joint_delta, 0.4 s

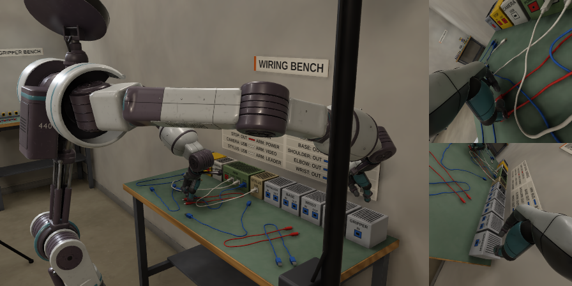R joints 108 64 -123 66 -32 48 72, 762 -583 206, 37 -10 -92, 27 96 0, 14, tips 21 34 153, 23 83 155, 8 54 93. L joints 88 26 -117 102 67 -102 147, 527 147 8, -27 12 -96, -35 -94 -1, 12, tips 24 -35 133, 26 -81 135, 8 -54 93. Torso joints 557. Base. Camera -370 -1276 739, 58 77 -27, 80 -60 -2

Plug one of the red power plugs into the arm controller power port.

R500500500500500500500501t500500500i500500500m500500500 L509510478517455521449495t500496499i501505499m500500496 B500500500
